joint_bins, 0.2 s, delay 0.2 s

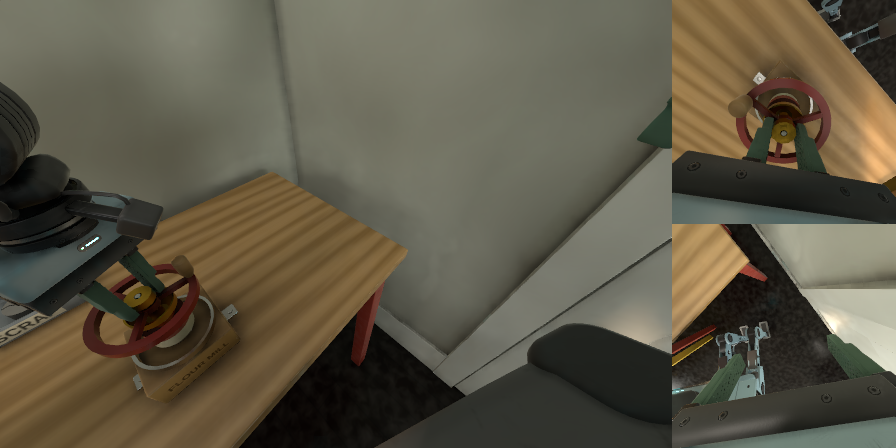R joints 56 131 11 112 -40 104 -156, 299 -399 344, 0 0 -100, 0 -100 0, 110. L joints 139 39 -86 114 -73 97 -49, 445 150 152, 0 0 -100, -81 58 0, 29. Torso joints 304. Base. Camera 223 -30 410, 69 -26 -68, -35 -93 0

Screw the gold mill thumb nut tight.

128 128 128 128 128 128 128 255 123 128 133 128 127 131 39 46 128 128 128 128
